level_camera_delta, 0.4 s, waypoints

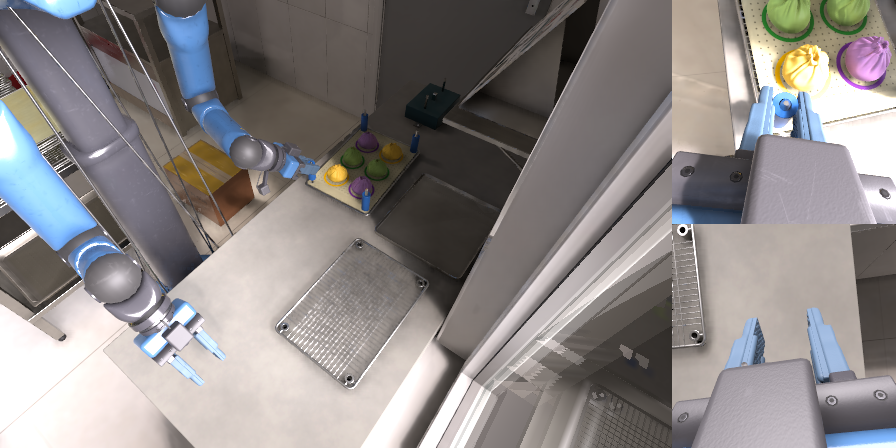R -233 702 226, 47 82 -32, -57 1 -82, 42. L -75 770 793, 63 64 44, 57 0 -82, 21. Base. Camera 848, -1 79 61, 100 1 0

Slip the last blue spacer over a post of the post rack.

R500500500501500500500 L500516500500500500521 B500501500
